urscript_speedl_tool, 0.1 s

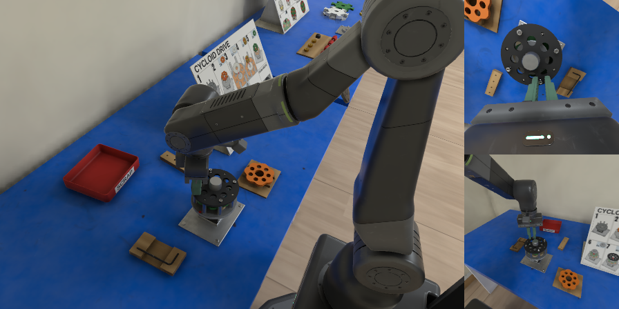R -29 599 508, 0 100 1, 3 1 -100, 13. Base. Camera 736, 6 69 72, 100 -9 0

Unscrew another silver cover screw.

speedl(in_tool([-0.013, -0.048, 0.001, 0.00, 0.00, 0.00]), a=5)
rq_move(229)
set_base([0.001, 0.002, 0.02])
